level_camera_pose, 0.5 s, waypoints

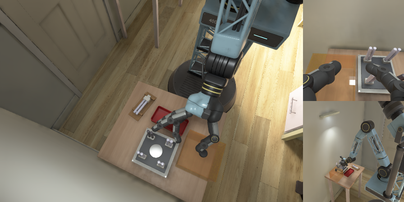R 95 577 109, -32 63 -70, -91 0 42, 49, tips 0 -37 176, 30 122 159, 0 35 178, -30 122 159. Camera 783, -5 91 42, 100 6 0
R524644277468563430409500542049t500500500i500500500m500500500r500500500

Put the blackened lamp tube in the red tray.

R489652292468564430409500542050t500499500i500502499m500501500r500502499
